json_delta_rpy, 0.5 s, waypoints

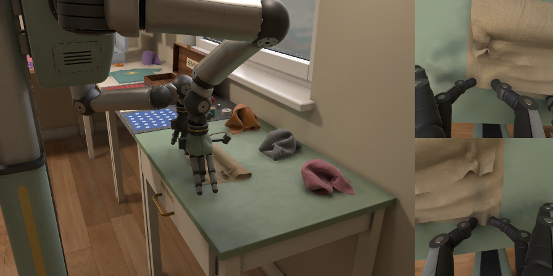R 353 -67 776, 1 2 -100, -16 -99 -3, 17, tips 0 -20 144, 23 96 134, 0 15 144, -23 100 132. L 386 92 778, 5 -2 -100, 1 -100 2, 25, tips 0 22 145, 23 -99 132, 0 -21 146, -23 -101 131. Base. Camera -33 -996 1327, 38 84 -39, 91 -41 -1

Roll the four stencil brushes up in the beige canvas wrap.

{"right": {"position": {"x": -0.2, "y": 2.3, "z": -0.9}, "grip": 0.04, "thumb": {"thumb_x": 0.0, "thumb_y": 6.1, "thumb_z": -0.4}, "index": {"index_x": 0.0, "index_y": -6.9, "index_z": 5.5}, "middle": {"middle_x": 0.0, "middle_y": -6.1, "middle_z": -0.5}, "ring": {"ring_x": 0.0, "ring_y": -11.4, "ring_z": 8.1}}, "left": {"position": {"x": -0.8, "y": -3.5, "z": -2.2}, "rotation": {"roll": -0.1, "pitch": 0.1, "yaw": 0.0}, "grip": 0.05, "thumb": {"thumb_x": 0.0, "thumb_y": -8.7, "thumb_z": -1.4}, "index": {"index_x": 0.0, "index_y": 8.4, "index_z": 6.3}, "middle": {"middle_x": 0.0, "middle_y": 10.8, "middle_z": -2.4}, "ring": {"ring_x": 0.0, "ring_y": 10.8, "ring_z": 9.0}}}
